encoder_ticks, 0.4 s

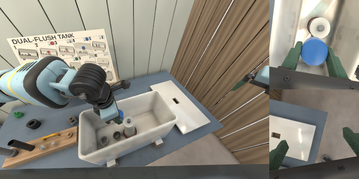R joints 147 86 -107 124 -100 99 79, 408 -472 330, 24 -24 -94, -70 -71 1, 110. L joints 112 34 -84 129 -94 84 25, 372 66 253, 7 -19 -98, -93 -36 0, 47. Torso joints 426. Base. Head -1 47. Camera 183 -2 615, 68 -1 -73, -2 -100 0
3722,3032,829,3454,915,3171,2944,110,3319,2435,1095,3511,978,3008,2337,47,426,0,0,2048,2037,2584

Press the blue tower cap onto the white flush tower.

3720,3033,828,3453,914,3169,2943,110,3291,2407,1073,3498,939,2988,2336,37,427,0,0,2048,2036,2583
